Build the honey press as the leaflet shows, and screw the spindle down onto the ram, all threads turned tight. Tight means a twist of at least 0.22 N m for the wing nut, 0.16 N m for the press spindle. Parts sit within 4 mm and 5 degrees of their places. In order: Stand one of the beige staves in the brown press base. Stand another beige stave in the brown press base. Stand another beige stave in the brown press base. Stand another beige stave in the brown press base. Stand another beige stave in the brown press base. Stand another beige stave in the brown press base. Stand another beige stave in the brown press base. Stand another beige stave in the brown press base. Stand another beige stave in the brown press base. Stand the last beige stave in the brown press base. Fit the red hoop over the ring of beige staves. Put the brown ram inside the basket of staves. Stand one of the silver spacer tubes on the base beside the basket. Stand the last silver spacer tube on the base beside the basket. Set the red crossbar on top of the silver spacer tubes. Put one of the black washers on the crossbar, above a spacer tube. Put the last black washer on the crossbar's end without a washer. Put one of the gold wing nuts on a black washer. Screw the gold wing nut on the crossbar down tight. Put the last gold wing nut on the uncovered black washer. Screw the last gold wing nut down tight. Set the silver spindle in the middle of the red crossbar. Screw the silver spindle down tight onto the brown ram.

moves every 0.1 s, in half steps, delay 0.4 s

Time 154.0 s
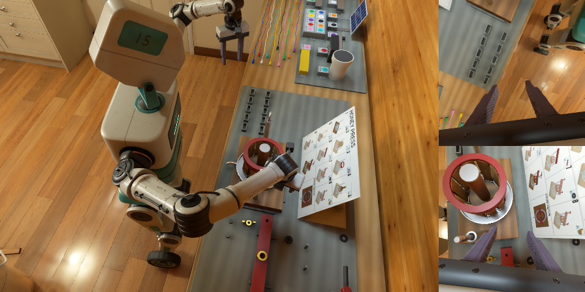C554 R558747386514595528590500457068e487671327 L514718529500600500407500464062e458685566

R468542405483488506500e478532466
R466544405483488506500e474530467
R465546409483488506500e473526469
R465548420484488504500e475532471
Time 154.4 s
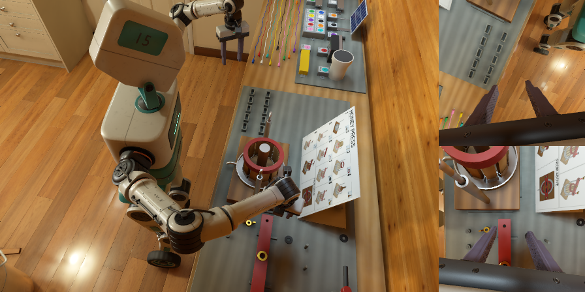C554 R553755363507598518594500466068e482676319 L514718529500600500407500464062e458685566

R467550434486490503500e476530475
R478544458490494502500e489522486
R492538481
R497530497498498500500
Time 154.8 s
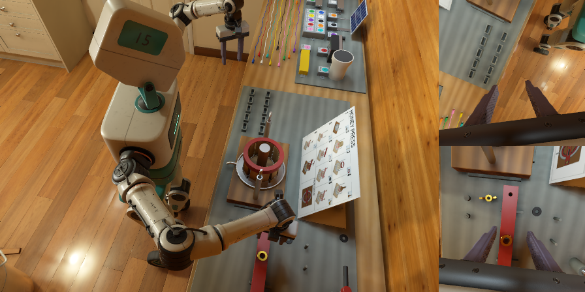C554 R545765342502600506597500475068e477683312 L514717529500600500407500464062e458684566

R500522500
R500512500
R500504500
hold
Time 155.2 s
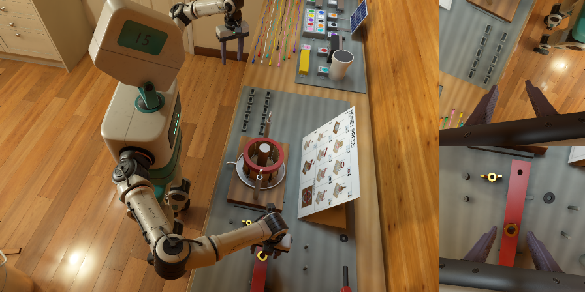C554 R541775335500600500598500479068e473688308 L514718529500600500407500464062e458684566

hold
R500512500
R498526500
R498536500500502500500
R500540500
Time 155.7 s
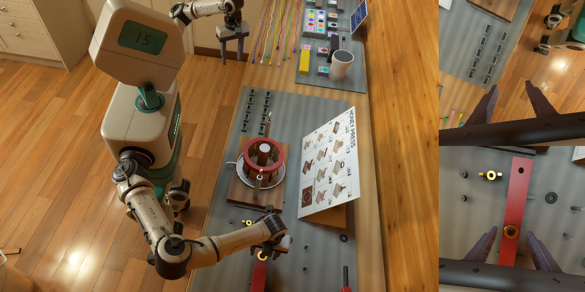C554 R541777335500600500598500479068e474689308 L514718529500600500407500464062e458684566

R500534500e506520501
R500524500e502522498
R500512500
R500504500
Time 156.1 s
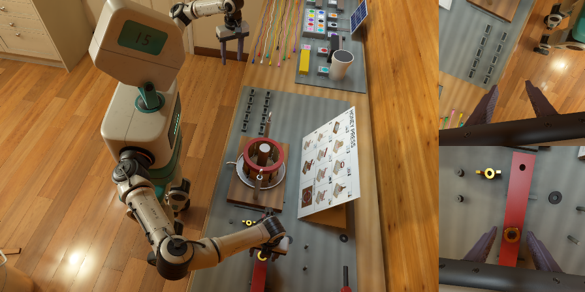C554 R541782335500600500598500479068e475691308 L514718529500600500407500464062e458684566

hold
R500500500500500500460
R500500500500500500460
R500500500500500500460
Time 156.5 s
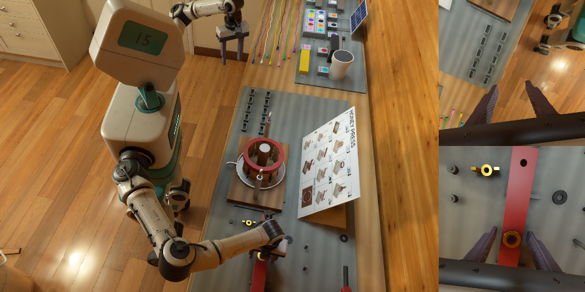C554 R541788335500600500598500479068e476695308 L514718529500600500407500464062e458684566

hold
R500500500500500500460
R500500500500500500490
R500498500500500500490
R500488500500500500490
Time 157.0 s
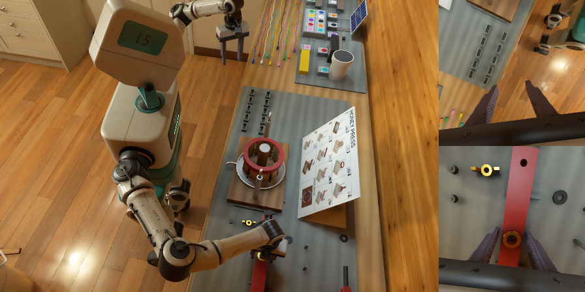C554 R541788335500600500598500479047e476695308 L514718529500600500407500464062e458684566

R500472500
R503442503
R504418509
R512406524
R519406539
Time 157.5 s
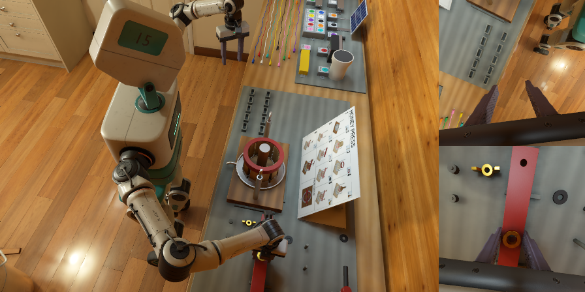C554 R541787335500600500598500479044e475695308 L514718529500600500407500464062e458685566

R524412552e527460529
R526420562e533460536
R526426570e536462541
R524432577e537466545
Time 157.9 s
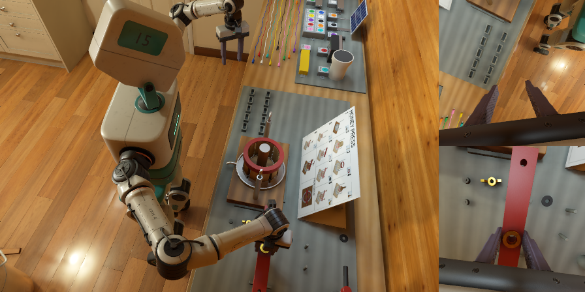C554 R543770338500600500598500478044e474690308 L514717529500600500407500464062e458684566

R522436581e538468549
R519440584e536470551
R516444587e533470554
R514446587e532472558
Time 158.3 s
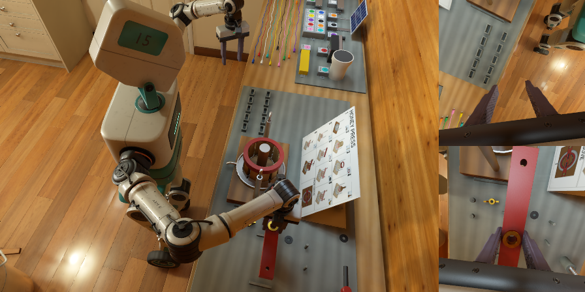C554 R548753352500600500598500478044e481682315 L514718529500600500407500464062e458684566

R512448590e530474561
R507450593e527474564
R503454594e523476565
R498456593e521478567
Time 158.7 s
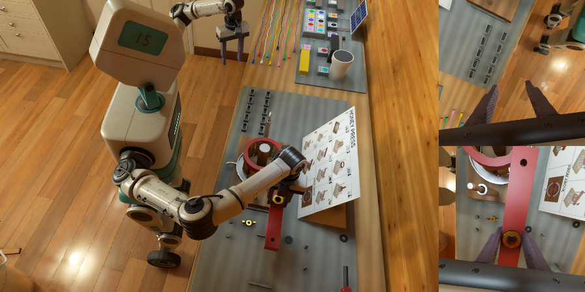C554 R552742369500600500598500478044e489675327 L514718529500600500407500464062e458684566

R495458594e517478568
R491460594e514480571
R487464595e510482572
R483466596e506484570
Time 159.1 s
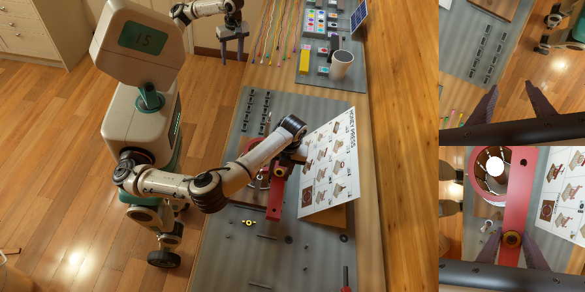C554 R553732389500600500598500478044e495669342 L514718529500600500407500464062e458684566

R479472589e502486565
R478480577e500490555
R483494551e500496535
R489508525e501502512
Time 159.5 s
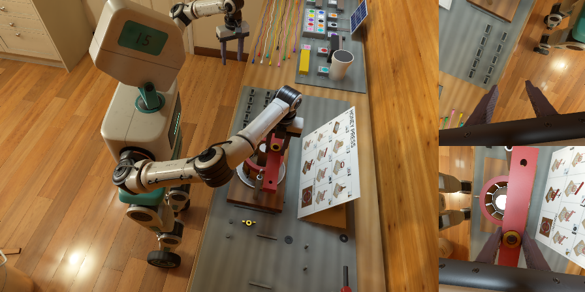C554 R551724410500600500598500478044e499665358 L514718529500600500407500464062e458684566

R496516509e502506500
R498516502e503506497
R500508498e501504496
R500500498e500500498
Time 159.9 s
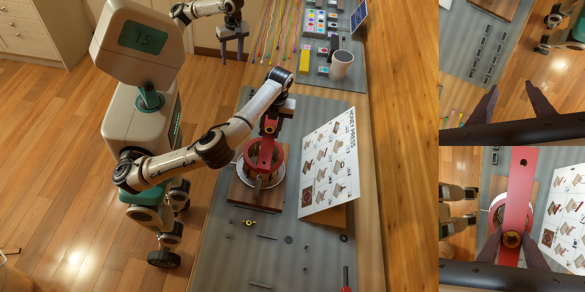C554 R546721428500600500598500479044e499663370 L514718529500600500407500464062e458684566

Re500498500
hold
hold
R498498500
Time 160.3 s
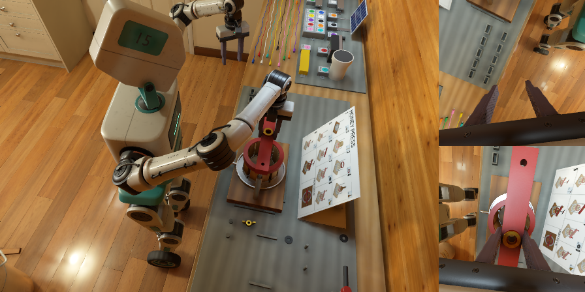C554 R546724428500600500598500479044e500664370 L514718529500600500407500464062e458685566

R498500500
R500504500
R500506500
R498508500
R498508500
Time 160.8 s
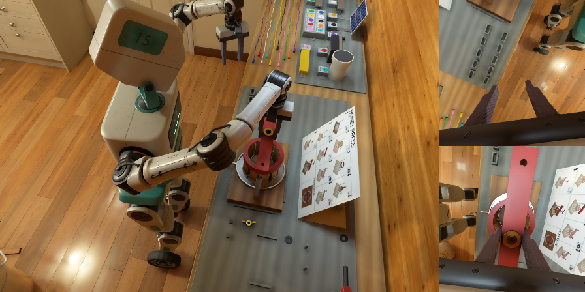C554 R546724428500600500598500479044e500664369 L514718529500600500407500464062e458684566

R498506500
R498506500
R500508500
R500508500
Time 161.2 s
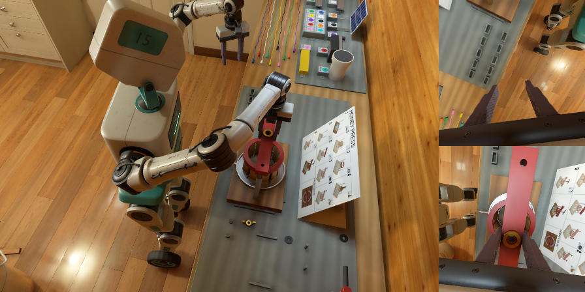C554 R546726428500600500598500479044e500665369 L514718529500600500407500464062e458684566

R500506500
R498506500
R498506500
R500506500
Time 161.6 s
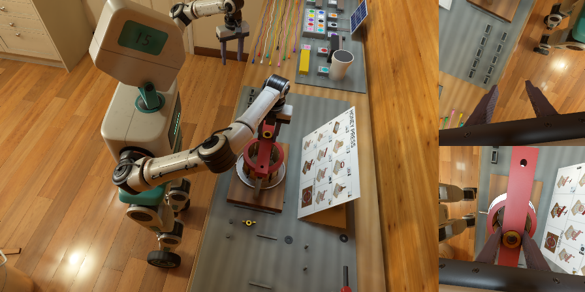C554 R546729428500600500598500479044e501666368 L514718529500600500407500464062e458684566

R500506498
R500508498
R500510500
R500514500500500502500
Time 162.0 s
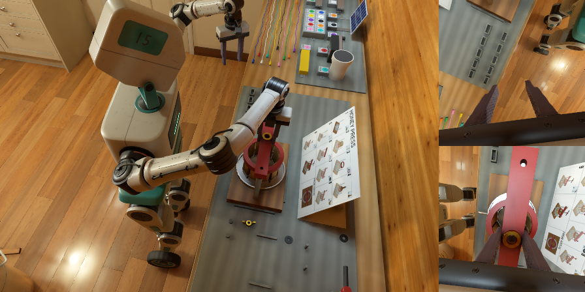C554 R546731428500600500598500479044e501667368 L514718529500600500407500464062e458684566

R502498500500500500500
R500498500500500500500
hold
hold
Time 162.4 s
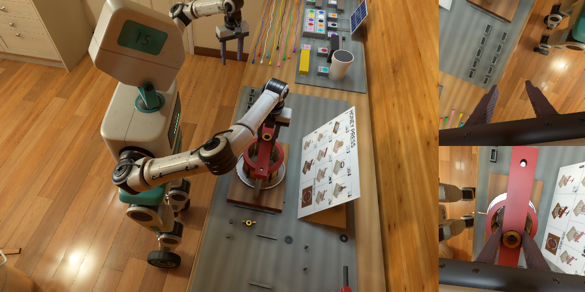C554 R546732428501600500598499479044e501667368 L514717529500600500407500464062e458684566

hold
hold
hold
R498500500500500502500
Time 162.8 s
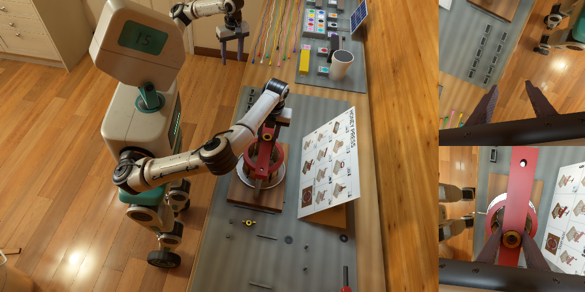C554 R546732428501600500598499479044e501667368 L514718529500600500407500464062e458685566

R498502500
R498506500
R498512500
R498516500
R498522500
R502498500500500500500
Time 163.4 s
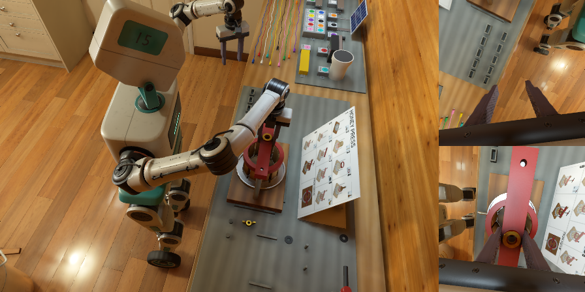C554 R546732428500600500598500479044e502668368 L514718529500600500407500464062e458684566

R500498500500500502500
hold
hold
hold
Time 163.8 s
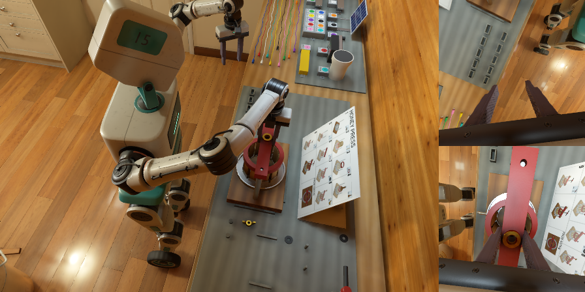C554 R546732428501600500598499479044e502668368 L514718529500600500407500464062e458684566

hold
R498490500
R498484500
R500476500
R498474500
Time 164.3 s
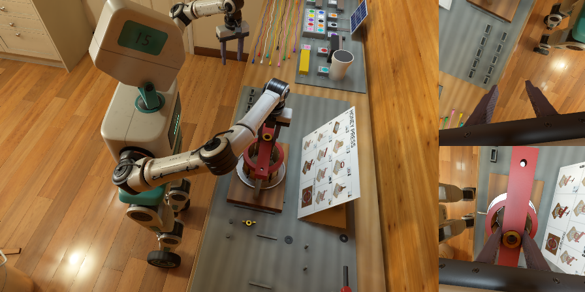C554 R546732428500600500598500479044e502668368 L514718529500600500407500464062e458684566

R498474500
R500474500
R500476500
R498482500
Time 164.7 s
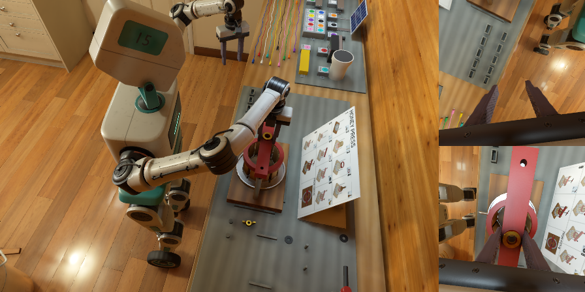C554 R546730428500600500598500479044e501667368 L514718529500600500407500464062e458684566

R498488500
hold
R500496500
hold
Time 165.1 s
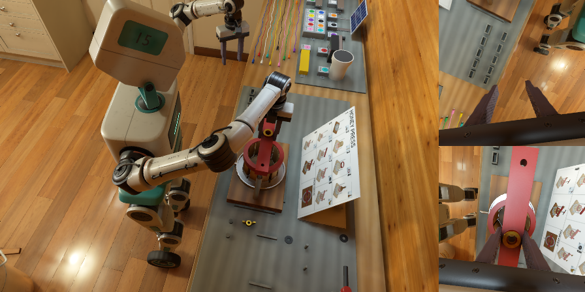C554 R546726428500600500598500479044e500665369 L514718529500600500407500464062e458684566

hold
R500498500
R500500500
R500504500
R500508500
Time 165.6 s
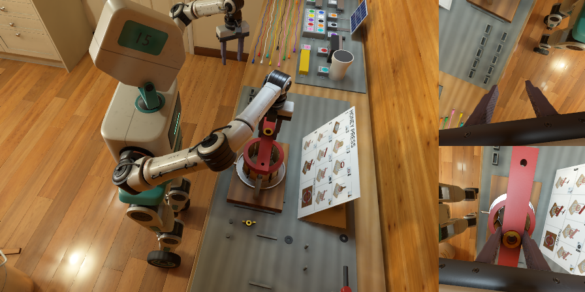C554 R546724428500600500598500479044e500665369 L514718529500600500407500464062e458684566

R500508500
R498506498
R498506500
R500508500498498500500
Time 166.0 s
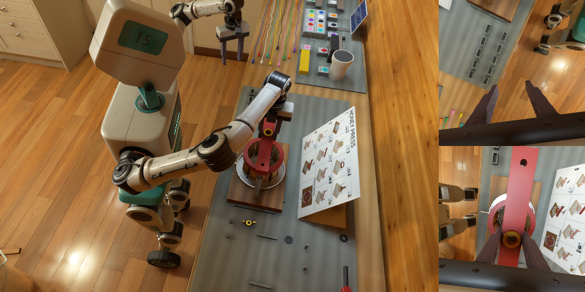C554 R546725428500600500598500479044e500665369 L514718529500600500407500464062e458684566

R500508500
R500508500500500500500
R500508500
R500506500
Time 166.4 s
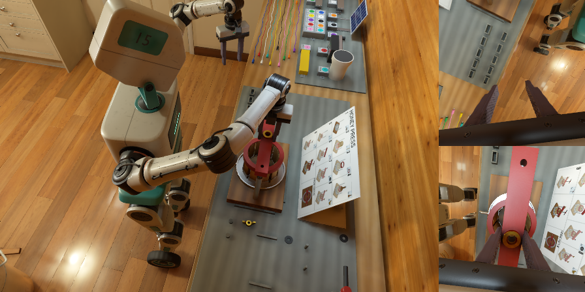C554 R546728428500600500598500479044e501666369 L514718529500600500407500464062e458684566

R500506500
R500508500
R498508500
R498508500
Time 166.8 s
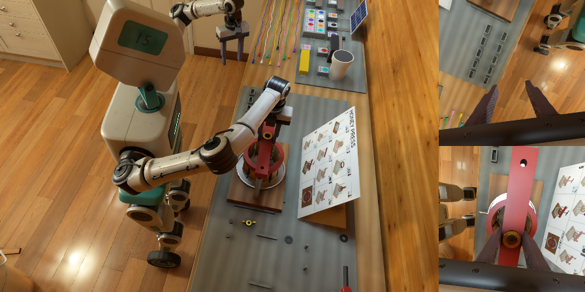C554 R546731428500600500598500479044e502667369 L514718529500600500407500464062e458684566

R498512500
R500516500
R500496500
hold
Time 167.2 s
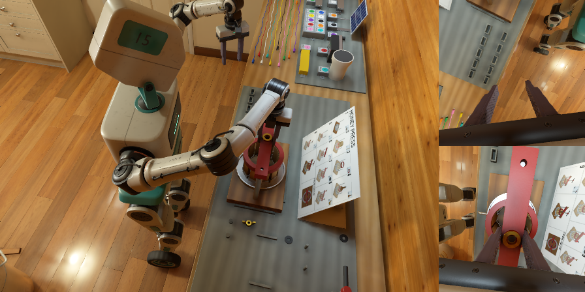C554 R546732428500600500598500479044e502668368 L514718529500600500407500464062e458684566

hold
hold
hold
hold
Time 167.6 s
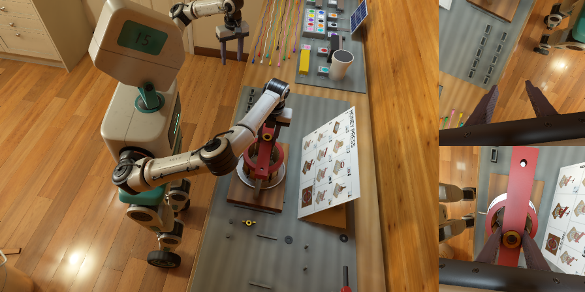C554 R546732428499600500598501479044e502668368 L514718529500600500407500464062e458685566

R498498500
R498500500
R498504500
R500510500
R500514500
R500520500
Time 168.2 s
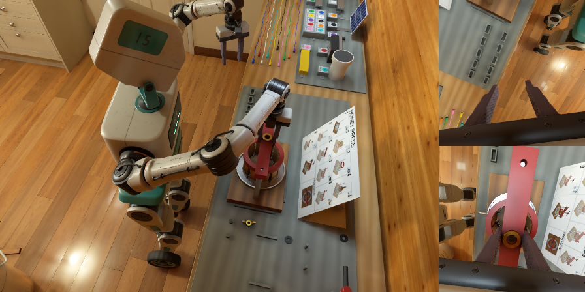C554 R546732428500600500598500479044e502668368 L514718529500600500407500464062e458684566

R500524500
R500498500
hold
hold
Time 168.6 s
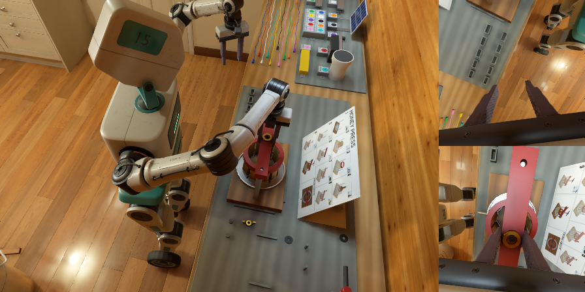C554 R546732428500600500598500479044e502668368 L514717529500600500407500464062e458684566

hold
hold
hold
R500490500
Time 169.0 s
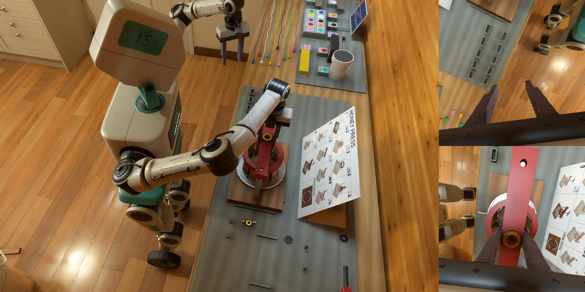C554 R546732428499600500598501479044e502668368 L514718529500600500407500464062e458685566

R500484500
R500476500
R498474500
R498474500
R500476500
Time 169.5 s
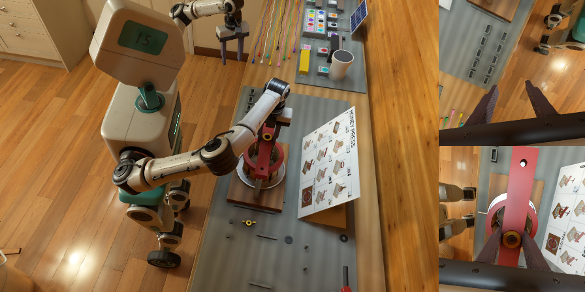C554 R546731428499600500598501479044e502668368 L514718529500600500407500464062e458684566

R500478500
R500480500
R498486500
hold
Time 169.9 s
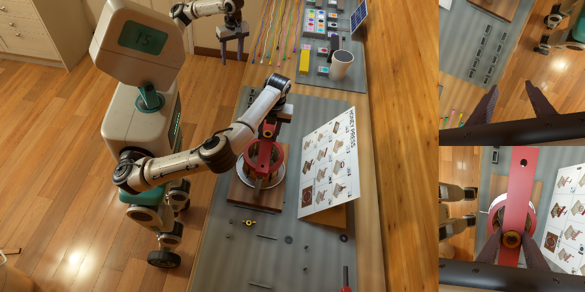C554 R546727428499600500598500479044e501667369 L514718529500600500407500464062e458684566

hold
hold
R500498498
R500500498
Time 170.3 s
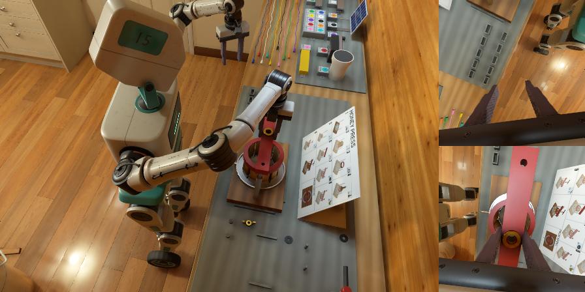C554 R546724428500600500598500479044e501666370 L514718529500600500407500464062e458684566

R500502500
R500506500
R498508500
R500506500
R500506500
R498508500
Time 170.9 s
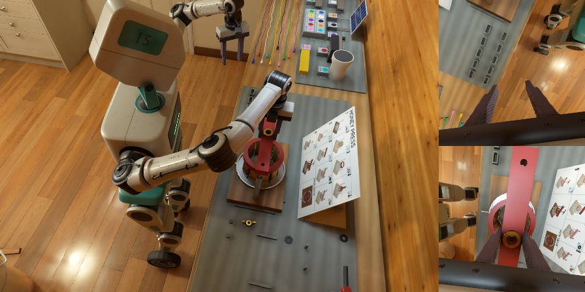C554 R546725428500600500598500479044e501666369 L514718529500600500407500464062e458684566

R498508500
R500506500
R500506500
R500506500
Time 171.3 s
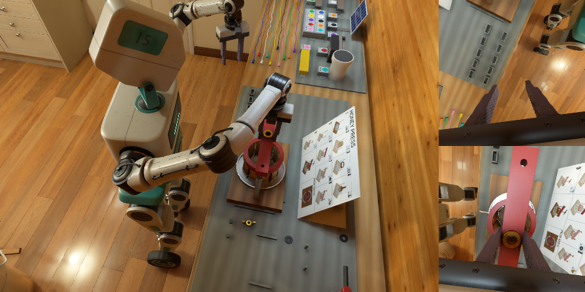C554 R546727428500600500598500479044e501667369 L514718529500600500407500464062e458684566

R500508500
R500508500
R498506498
R500506498
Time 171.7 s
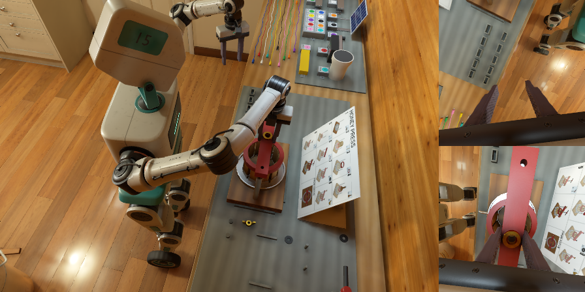C554 R546730428499600500598500479044e502668368 L514718529500600500407500464062e458684566

R500508500
R500508500
R500508500
R500506500
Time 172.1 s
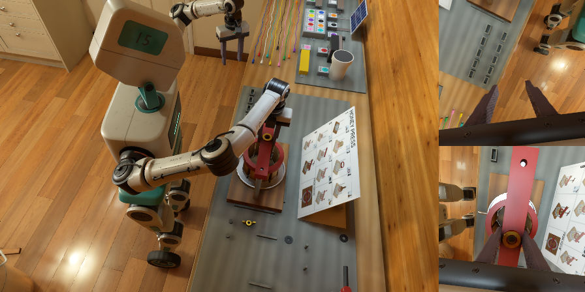C554 R546732428500600500598500479044e502669368 L514718529500600500407500464062e458684566

R500506500
R498508500
R500508500
R500506500
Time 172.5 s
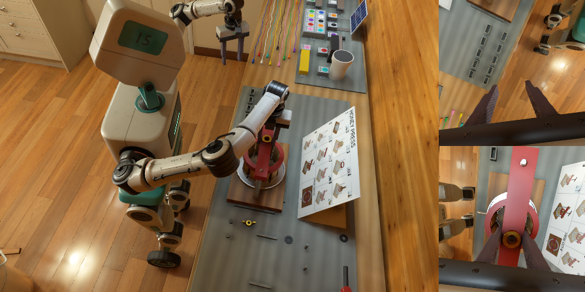C554 R546735428499600500598500479044e503670367 L514718529500600500407500464062e458684566

R500506500502500498524
R498508500
R498502500500500500500
hold
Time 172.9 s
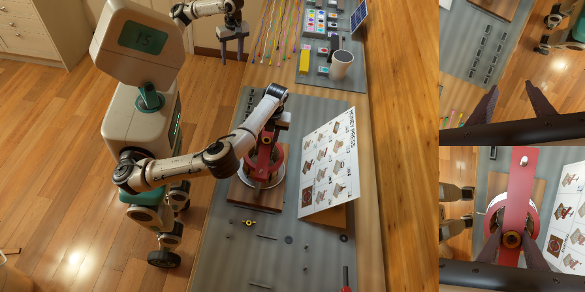C554 R546737428499600500598500479044e503671367 L514718529500600500407500464062e458684566

R500500500
hold
hold
hold
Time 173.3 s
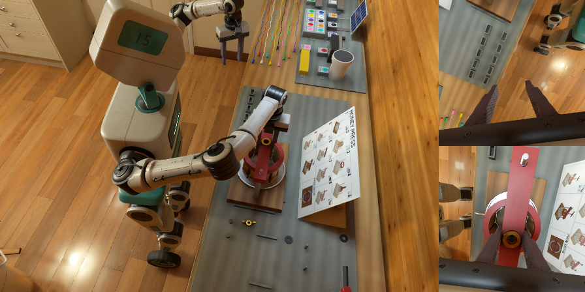C554 R546739428500600500598500479048e503671366 L514718529500600500407500464062e458684566

R500486500
R500470500
R500450500
R501438496500500500478
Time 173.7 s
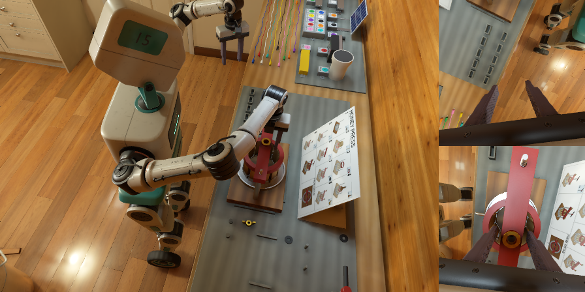C554 R546739428500600500598500479068e503671366 L514718529500600500407500464062e458684566

R514448480
R530470460
R544498439e499502480
R552518421
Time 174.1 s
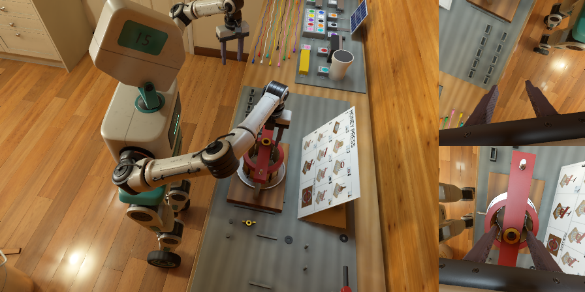C554 R546735428500600500598500479068e502669367 L514718529500600500407500464062e458684566

R552530414
R548540413500498500500
R544548414498496500500
R540552415
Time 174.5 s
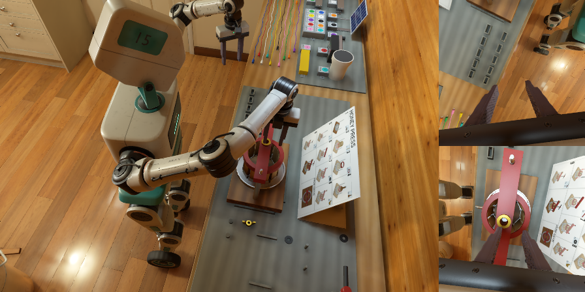C554 R551725422500600500598500479046e501667365 L514718529500600500407500464062e458684566

R535556418500498498500
R530558417500496498500
R526562416
R521566419500498500500
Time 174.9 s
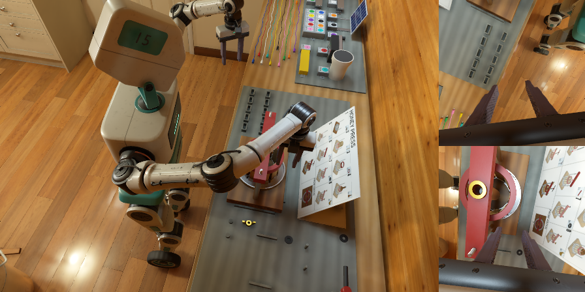C554 R563734401499600500598501480046e503674357 L514718529500600500407500464062e458684566

R515570421500498500500
R509572422500498498500
R502574426500498498500
R494576430
